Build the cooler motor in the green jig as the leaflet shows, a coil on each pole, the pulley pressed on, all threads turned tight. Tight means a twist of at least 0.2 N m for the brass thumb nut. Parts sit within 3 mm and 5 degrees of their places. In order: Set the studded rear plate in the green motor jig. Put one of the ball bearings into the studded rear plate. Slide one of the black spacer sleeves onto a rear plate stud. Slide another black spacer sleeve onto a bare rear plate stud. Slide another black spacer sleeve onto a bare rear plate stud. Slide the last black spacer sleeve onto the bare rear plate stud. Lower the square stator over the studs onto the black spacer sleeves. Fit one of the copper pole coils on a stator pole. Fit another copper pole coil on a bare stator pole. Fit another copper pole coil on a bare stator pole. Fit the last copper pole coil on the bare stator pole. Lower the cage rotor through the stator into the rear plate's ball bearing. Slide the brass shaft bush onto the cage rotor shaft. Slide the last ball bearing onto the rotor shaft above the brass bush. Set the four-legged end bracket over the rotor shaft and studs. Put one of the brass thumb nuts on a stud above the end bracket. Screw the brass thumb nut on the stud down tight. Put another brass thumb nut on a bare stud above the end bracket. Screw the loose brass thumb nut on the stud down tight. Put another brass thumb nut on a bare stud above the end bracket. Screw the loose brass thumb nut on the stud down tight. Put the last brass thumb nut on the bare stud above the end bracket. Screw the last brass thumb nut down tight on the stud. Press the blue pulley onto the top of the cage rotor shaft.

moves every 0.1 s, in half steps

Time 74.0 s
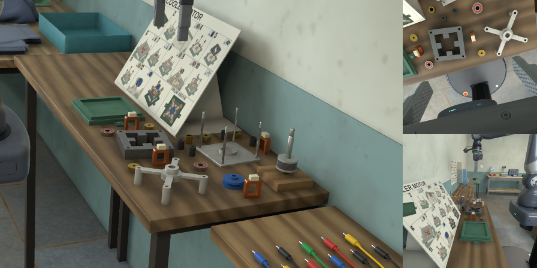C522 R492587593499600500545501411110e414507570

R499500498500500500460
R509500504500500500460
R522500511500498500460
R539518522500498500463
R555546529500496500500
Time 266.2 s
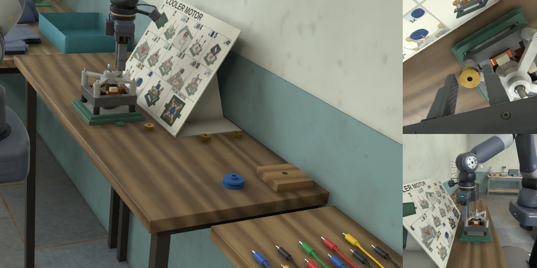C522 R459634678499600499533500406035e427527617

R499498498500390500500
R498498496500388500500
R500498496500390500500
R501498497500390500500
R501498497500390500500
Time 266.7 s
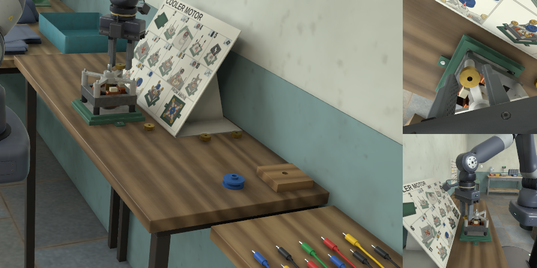C522 R460634678500600499598500481035e427527617

R499498498500388500500
R499498498500390500500
R499498498500388500500
R501500497500388500500
R501500497500390500500
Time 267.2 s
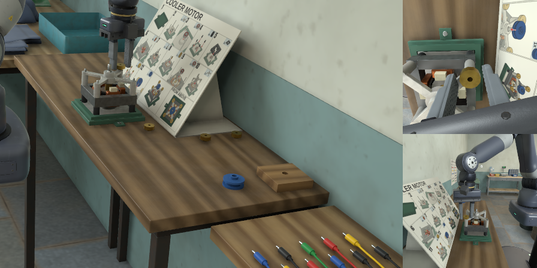C522 R459634678499600500573501568035e427527617

R499498498500390500500
R498498496500388500500
R498498496500390500500
R501498497500390500500
R501498497500388500500
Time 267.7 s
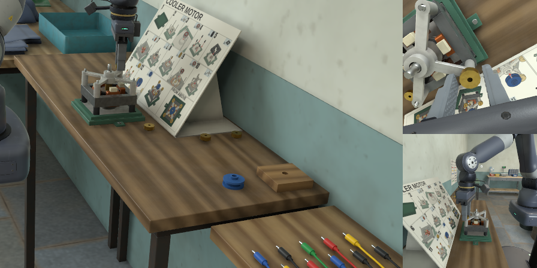C522 R459634678499600499469500595035e427527617

R501498497500388500500
R499498498500414500500
R499498498500456500500
hold
hold
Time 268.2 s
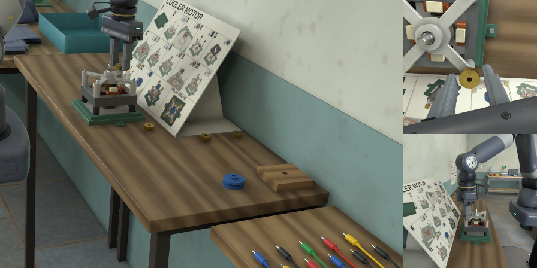C522 R459634678500600499427500568035e427527617

R501498497503502501465
hold
R500498496500500500500
hold
R498498496500508500500
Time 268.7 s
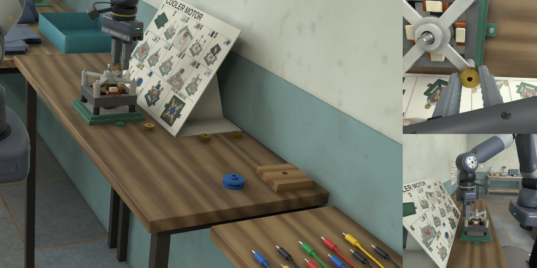C522 R460634678499600500428499569026e427527617

R498498496500546500500
R498498496500588500500
R498498496500606500500
R498498496500610500500
R498498496500610500500
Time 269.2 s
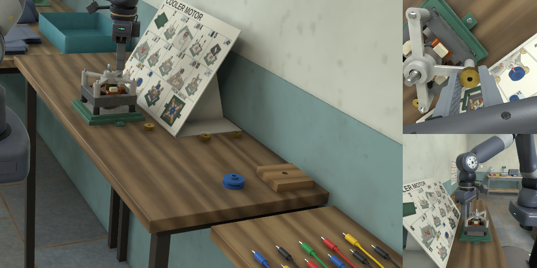C522 R460634678500600500503500600026e427527617

R498498496500612500500
R498498496501614502500
R498498496501612502500
R498498496500612500500
R498498496500610500500
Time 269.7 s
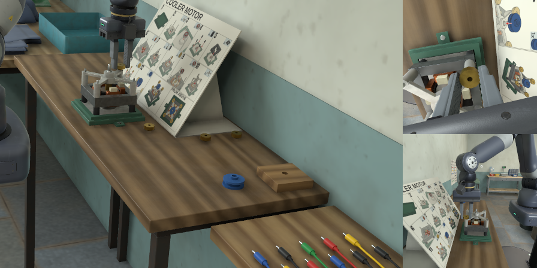C522 R460634678500600500588500548026e427527617

R498498496500612500500
R498498496501614502500
R498498496501610502500
R498498496500612500500
R498498496500612500500
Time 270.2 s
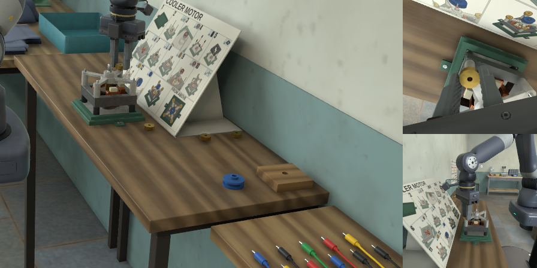C522 R460634678500600500585500448026e427527617

R498498496501612502500
R498498496501612502500
R498498496501610502500
R499498498501612502500
R499498498501612502500
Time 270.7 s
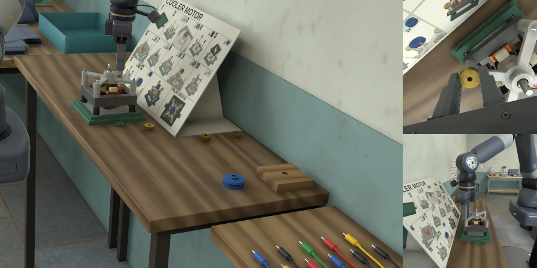C522 R460634678500600500498500400026e427527617

R498498496501612502500
R498498496500612500500
R498498496500612500500
R498498496500610500500
R498498496500610500500
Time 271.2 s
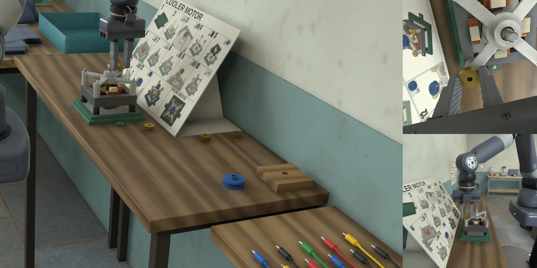C522 R460634678499600500413499451026e427527617

R498498496500612500500
R498498496500610500500
R498498496500604500500
R498498496500564500500
R498498496500524500500
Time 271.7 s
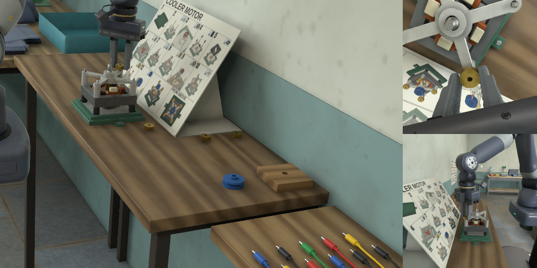C522 R460634678499600500404500530026e427527617

hold
hold
R499498498500500500510
R499498498500500500509
hold
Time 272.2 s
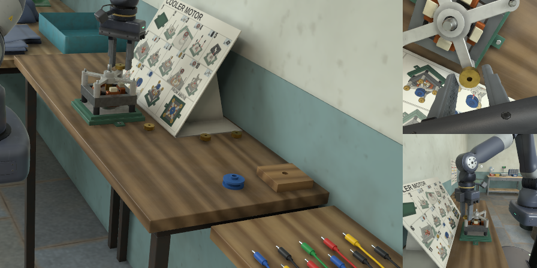C522 R459634678499600500405499530035e427527617

hold
R500498496502492499500
R500498496502452499500
R501498497500412500500
R500498500500394500500
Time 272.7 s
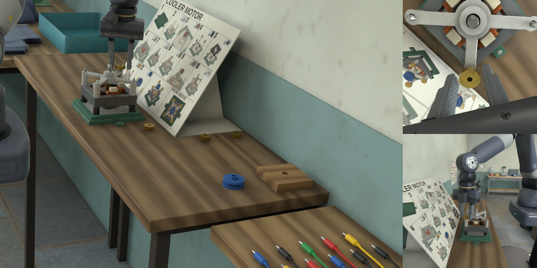C522 R460634678499600500401499487035e427527617

R499498498500390500500
R498498496500388500500
R500498496500390500500
R501498497500388500500
R501498497500388500500
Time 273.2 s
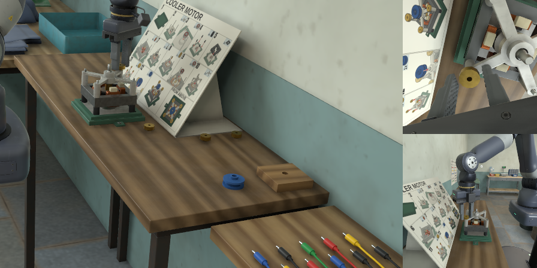C522 R460634678499600500462500408035e427527617

R499500498500388500500
R499498498500390500500
R499498498500388500500
R501498497500390500500
R501498497500390500500
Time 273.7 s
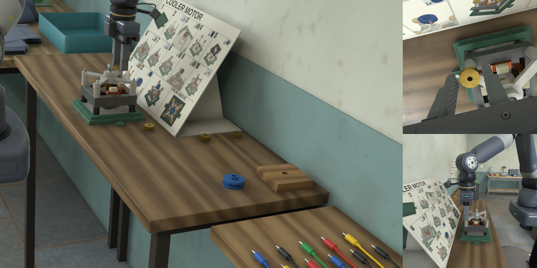C522 R460634678499600500561500421035e427527617

R501498497500390500500
R498498496500390500500
R498498496500388500500
R499498498502388499500
R501498497502390499500
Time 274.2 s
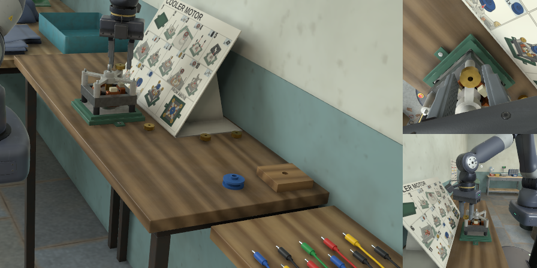C522 R459634678499600500599501512035e427527617

R501498497500390500500
R499500498500390500500
R499500498500390500500
R499498498500390500500
R501498497500388500500
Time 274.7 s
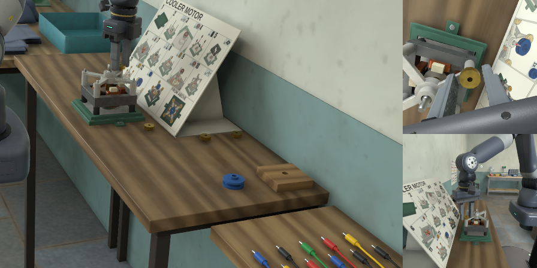C522 R459634679499600500541501591035e427527617

R500498496500390500500
R500498496502388499500
R499498498502390499500
R499498498500388500500
R499498498500398500500
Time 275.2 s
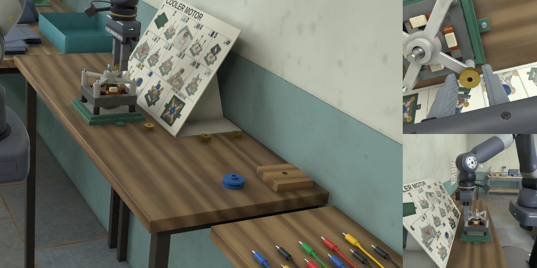C522 R459634678499600500442500582035e427527617

R501498497502434499500
hold
R501498497500496500500
hold
hold
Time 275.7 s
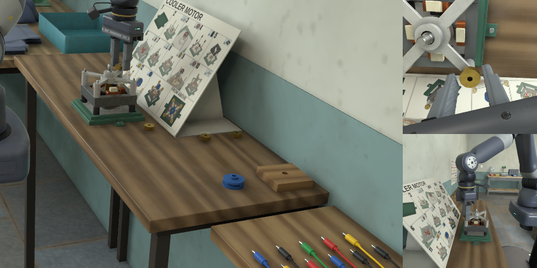C522 R460634678499600500427499568035e427527617

R498498496500502500465
hold
hold
hold
R499498498500506500500
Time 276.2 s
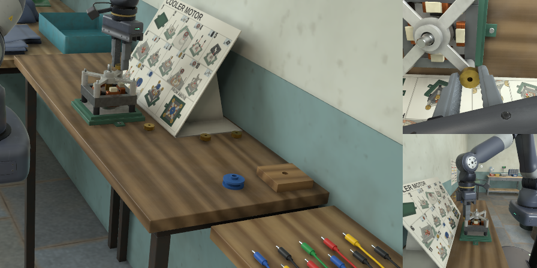C522 R459634678499600500428500569025e427527617

R499498498500546500500
R499500498500588500500
R499500498500606500500
R499500498500608500500
R499500498500612500500
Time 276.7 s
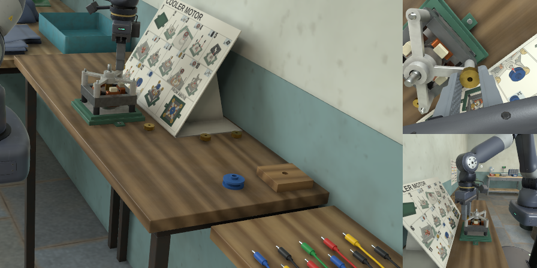C522 R459634678499600500505500600025e427527617

R499500498500610500500
R498500496500608500500
R498500496500608500500
R498500496500610500500
R498500496500612500500
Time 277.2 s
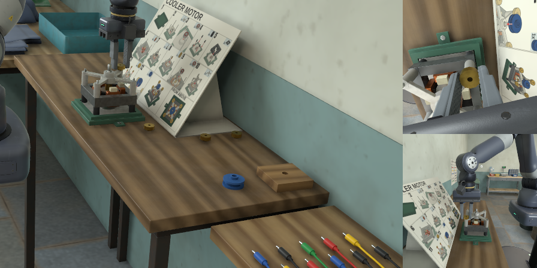C522 R459634679500600500588501548025e427527617

R498500496500612500500
R498500496500610500500
R498500496500610500500
R498500496500612500500
R498500496501610502500
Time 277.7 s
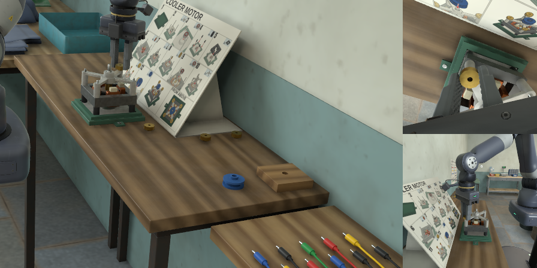C522 R460634679500600500586500449025e427527617

R498500496501612502500
R498500496500610500500
R496500497500610500500
R496500497501612502500
R496500497501612502500
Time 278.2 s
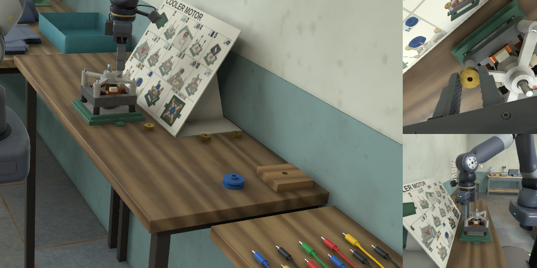C522 R460634678499600500500500400025e427527617

R496498497500610500500
R496498497500612500500
R496498497503610501500
R496498497503604501500
R500498496500568500500
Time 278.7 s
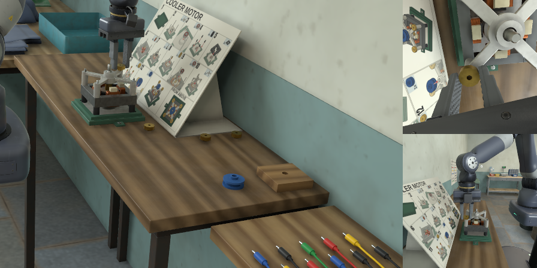C522 R459634679500600500418500443026e426527617

hold
R500498496500504500500
hold
R500498496500506500500
R500498496500528500500
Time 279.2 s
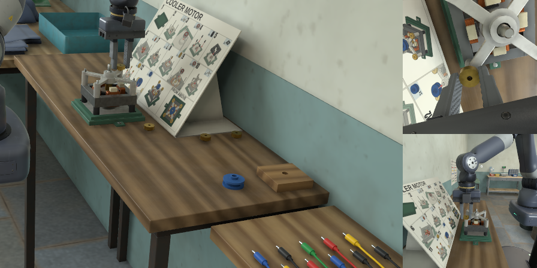C522 R459634679500600500413500451025e427527617

R498498496500550500500
R498498496500538500500
hold
hold
R498498496500502500512
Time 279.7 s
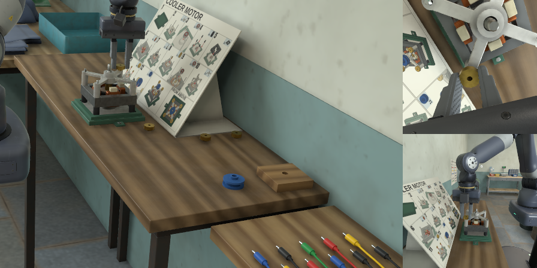C522 R459634679500600500405500470024e427527617

hold
hold
hold
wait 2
R501500497500456500500
R501500497500410500500
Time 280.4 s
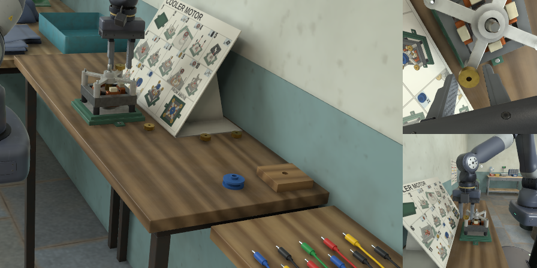C522 R459634678500600500409500458036e426527617

R499498498500394500500
R498494496500398500500
R498480496500434500500
R503462494500472500500
R513448477500484500500
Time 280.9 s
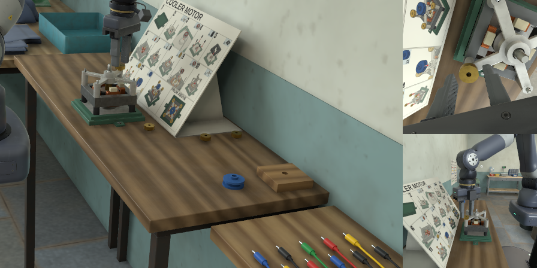C522 R459630678500600500457500410036e426526616

R524444457500478500508
R538456436500472500500
R546478422500468500500
R549492418500466500500
R547498419500466500500
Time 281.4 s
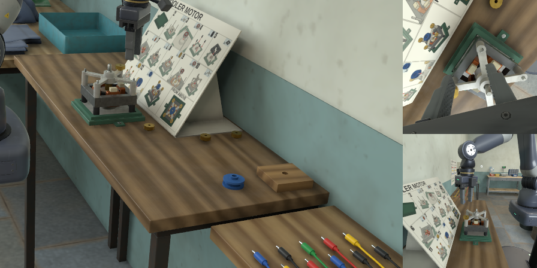C522 R470621662499600500482500402044e427519603

R545506423500466500500
R544516426500466500500
R538538436497466499500
R531558449497466499500
R523578462500466500500
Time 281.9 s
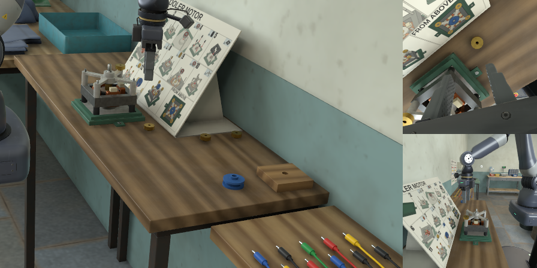C522 R481630644499600500515500401044e433519598

R513586474502468499500
R505590484499470498500
R502582492499474498500
R501562497500484500500
R502540499
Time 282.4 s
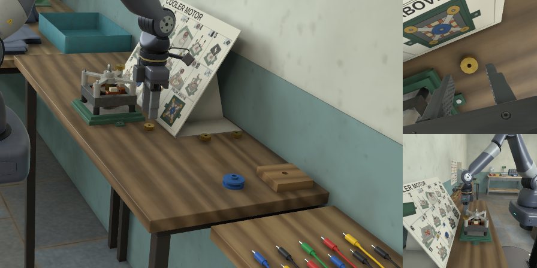C522 R483651640499600500538500408044e443528604

R500518500
R499504498
hold
hold
R500510500
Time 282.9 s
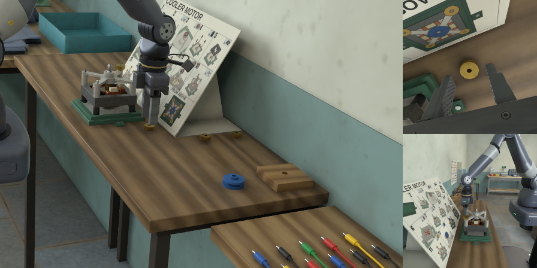C522 R483654640499600500538500408044e444529605

R502522499
R502524499
R499518498
R499508498
R499502498
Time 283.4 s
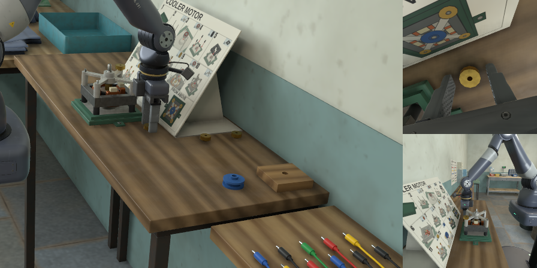C522 R483659640499600500538500408044e446532607

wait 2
R499498498500498500460
R499498498500498500460
R499498498502500499460
R499498498502500499466
R499500498500500500500
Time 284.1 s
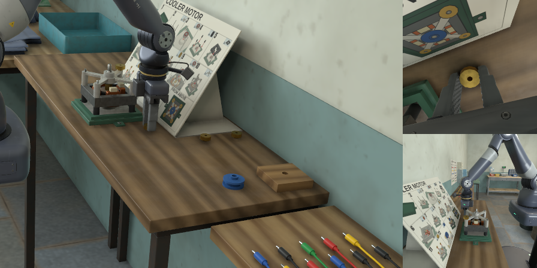C522 R483659640499600500539501408025e446532607

hold
R499490498
R499472498500498500500
R495452498500490500500
R487438501500478500500
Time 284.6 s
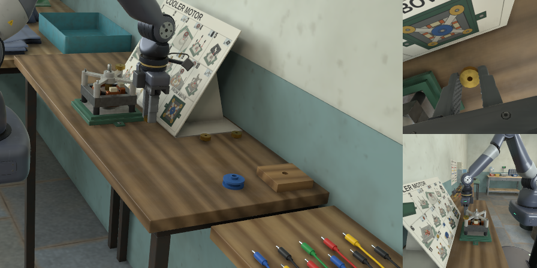C522 R482652641499600500544500410025e444529605

R476436502500468500500
R466442505500466500500
R460448506500464500500
R457456505500464500500
R453460505500464500500
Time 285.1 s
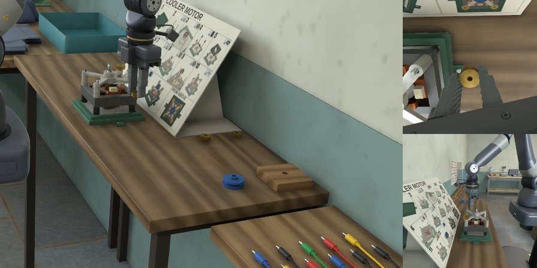C522 R473638642500600500571500429025e433520600

R454462507500466500500
R451464506500466500500
R451464506500464500500
R451464506498464501500
R448464508498464501500
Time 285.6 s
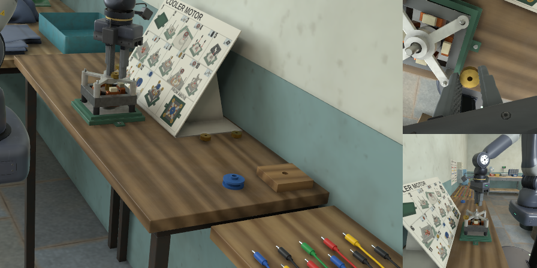C522 R459628644500600499590500457025e422514595

R446474509501466502500
R445488507501468502500
R458506507500476500500
R479524503500486500500
R496524500
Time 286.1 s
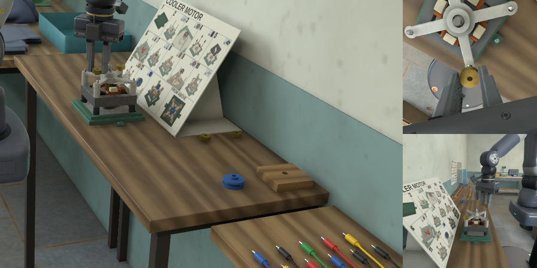C522 R449629646500600499597500477025e416512594

R501512497
hold
hold
hold
R500506500
R501512502
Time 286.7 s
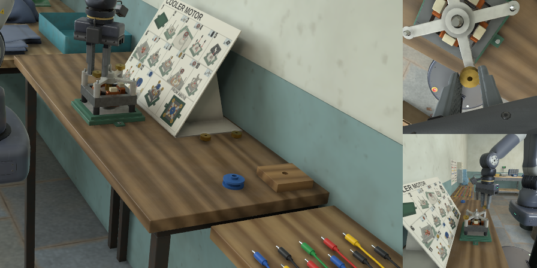C522 R449630646500600500597500477025e417513595

R502510499
R501506497
R499506498
R499506498
R499504498
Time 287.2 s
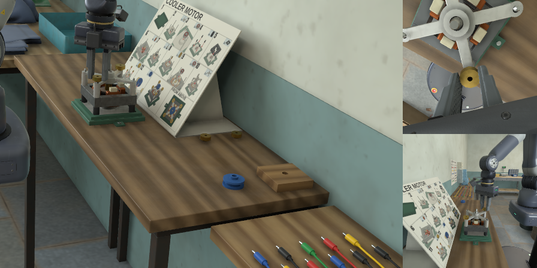C522 R449633646500600500597500477025e418514597

hold
hold
R499502498500544500500
R499502498500590500500
R499502498501610502500
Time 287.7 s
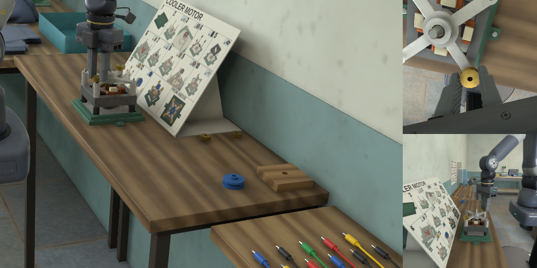C522 R449633646500600499579500439024e418514597

R499502498501608502500
R499502498500610500500
R499502498500610500500
R499502498502612499500
R499502498502610499500
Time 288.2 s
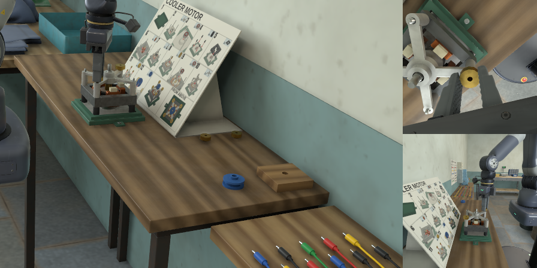C522 R450633646500600500488500401024e418514597

R499502498501610502500
R499502498501608502500
R500502500500612500500
R500502500500612500500
R500502500502612499500
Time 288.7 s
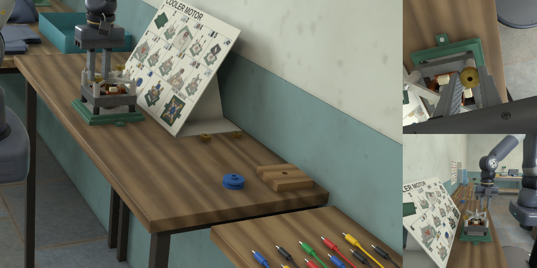C522 R449633646499600499409499458024e418514597

R500502500502612499500
R500502500502612499500
R500502500502602499500
R500502500500564500500
R500502500500524500500
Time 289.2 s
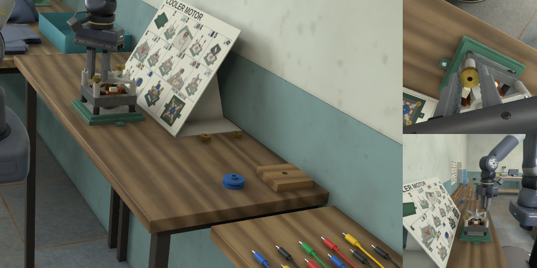C522 R449633646499600499406500535024e418514597

hold
hold
R500502500502502499511
hold
hold
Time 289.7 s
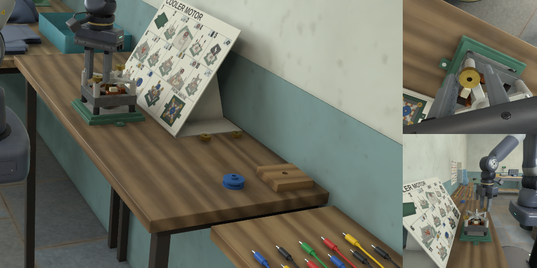C522 R449633646500600500407500536035e418514597

hold
R499498498500474500500
R499498498500430500500
R501498497500400500500
R501498497500392500500
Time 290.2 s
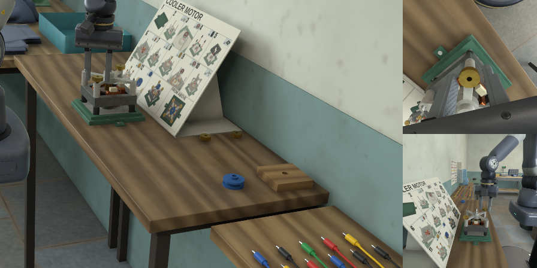C522 R449633646500600500401500483035e418514597

R501498497500390500500
R499498498500388500500
R500500500500388500500
R500500500500390500500
R501498497500388500500
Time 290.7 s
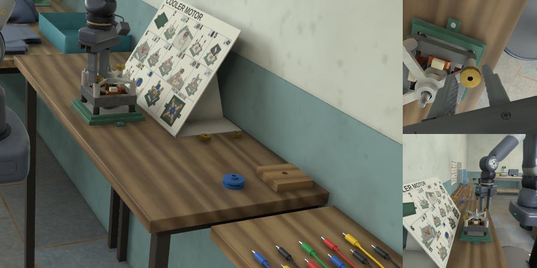C522 R449633647500600500465500406035e418514597

R501498497500390500500
R499500498500388500500
R499500498500388500500
R499500498500388500500
R501498497500390500500
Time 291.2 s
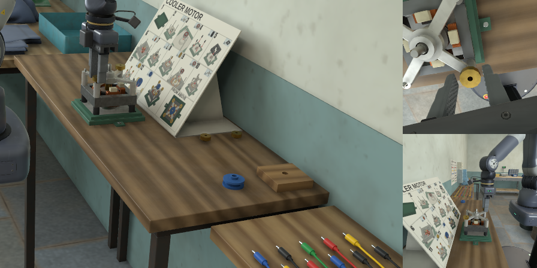C522 R449633646499600500563500423035e418514597

R501498497500388500500
R499498498500390500500
R499500498500390500500
R500500500500388500500
R502500499502388499500
